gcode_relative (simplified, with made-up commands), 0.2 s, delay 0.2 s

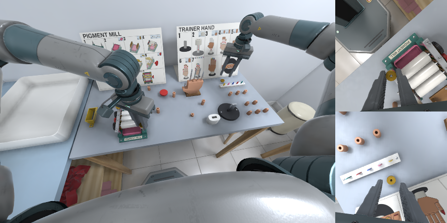R 645 -488 61, 0 0 -100, 52 85 0, 40. L 368 50 83, 0 0 -100, 56 83 0, 23. Camera 126 -15 500, 56 -11 -82, -19 -98 0

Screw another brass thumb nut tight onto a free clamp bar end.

T1 G91 G1 X-0.1 Y-0.1 Z0.0
T2 G91 G1 X0.0 Y-0.1 Z0.0 A0.1 B0.0 C5.9 S0.4
